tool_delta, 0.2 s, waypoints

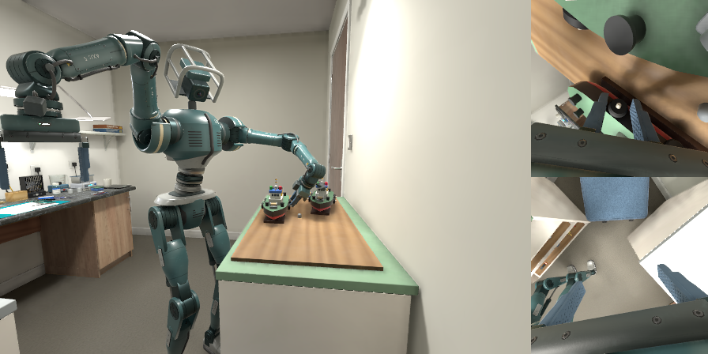R -437 65 480, 0 100 0, -62 0 -79, 110. L 128 266 1125, -43 75 50, -12 50 -86, 34. Base. Camera 330, 0 13 99, 100 0 0

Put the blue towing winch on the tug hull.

L498498483500500500506 B500500500
